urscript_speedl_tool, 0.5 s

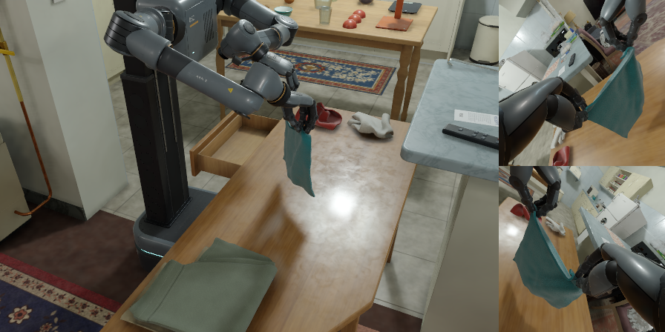R 129 648 1125, 17 99 3, 82 -15 55, 0, tips 16 43 122, 24 57 125, 6 58 126, -13 50 121. L 98 647 1326, 17 98 2, -93 16 32, 0, tips 18 -45 120, 25 -60 124, 6 -60 124, -13 -55 121. Base. Camera 1657, -1 57 82, 100 1 0

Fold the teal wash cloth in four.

speedl(in_tool([0.000, 0.000, 0.000, -0.01, 0.00, 0.00]), a=5) # right
rq_move(255) # right
set_thumb([0.000, 0.000, 0.000]) # right
set_index([0.000, 0.000, 0.000]) # right
set_middle([0.000, 0.000, 0.000]) # right
set_ring([0.000, 0.000, 0.000]) # right
speedl(in_tool([0.000, 0.000, 0.000, 0.00, 0.00, 0.00]), a=5) # left
rq_move(255) # left
set_thumb([0.000, 0.000, 0.000]) # left
set_index([0.000, 0.000, 0.000]) # left
set_middle([0.000, 0.000, 0.000]) # left
set_ring([0.000, 0.000, 0.000]) # left
set_base([0.000, 0.000, 0.000])
